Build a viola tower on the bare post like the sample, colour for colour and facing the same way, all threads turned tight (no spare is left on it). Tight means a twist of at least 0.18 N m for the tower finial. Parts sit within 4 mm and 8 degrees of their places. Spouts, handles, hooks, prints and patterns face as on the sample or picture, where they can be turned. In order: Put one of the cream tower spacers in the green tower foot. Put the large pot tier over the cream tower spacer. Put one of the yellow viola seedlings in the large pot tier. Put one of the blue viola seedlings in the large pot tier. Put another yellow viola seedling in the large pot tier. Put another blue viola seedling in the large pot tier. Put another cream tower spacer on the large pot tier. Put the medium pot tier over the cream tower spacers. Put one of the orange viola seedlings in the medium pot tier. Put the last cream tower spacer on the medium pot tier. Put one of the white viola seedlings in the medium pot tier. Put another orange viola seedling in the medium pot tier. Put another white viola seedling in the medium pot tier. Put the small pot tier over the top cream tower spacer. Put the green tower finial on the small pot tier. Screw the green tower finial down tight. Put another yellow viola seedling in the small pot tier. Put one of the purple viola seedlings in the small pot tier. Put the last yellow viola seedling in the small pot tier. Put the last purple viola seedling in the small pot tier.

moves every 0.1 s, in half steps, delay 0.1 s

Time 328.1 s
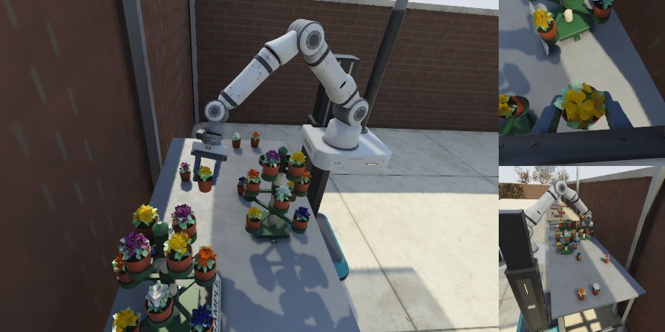C534 R472632423488587451402499521054e545527482

R581426539500472497500
R582428540501474499500
R587430539501476499500
R589434538500478500500
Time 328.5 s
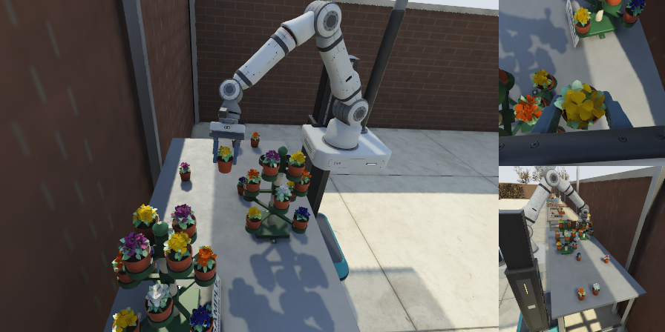C534 R489617431497587450400499504054e558514489

R595444535500478500500
R599456531501480499500
R600472524501484499500
R594488518501486499500
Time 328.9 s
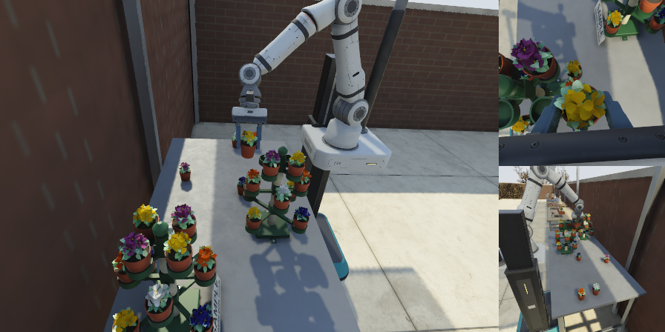C534 R508607438504587450400499490054e573504497

R578500512501488499500
R557502506499492499500
R530502503499496499500
hold
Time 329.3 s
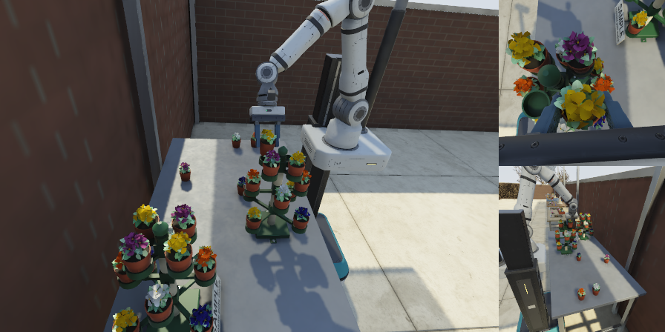C534 R522606441507586450401499484054e584499500

R500500500
hold
hold
hold
R500510500
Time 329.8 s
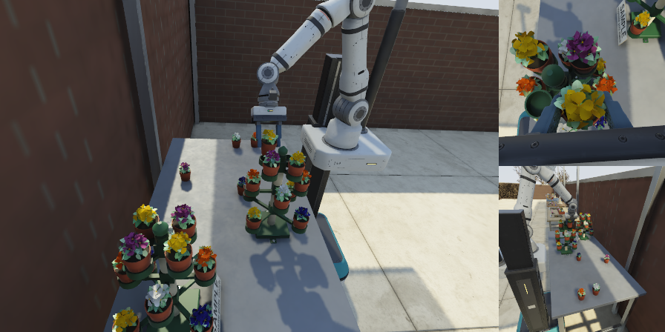C534 R522607441508586450401499483054e585499500

R500520500
R501528499
R500526500
R500524500
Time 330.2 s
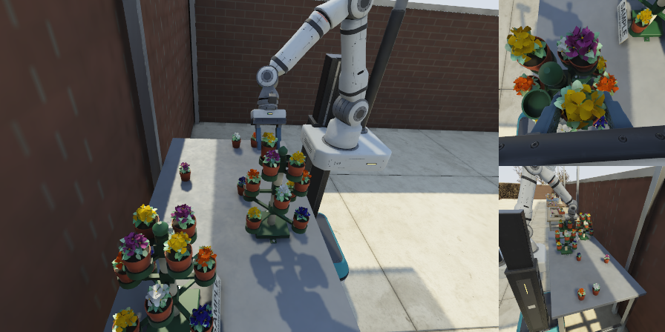C534 R522610441508586450401499483054e583500499

R500520500
R500516500
R500512500500500500512
hold
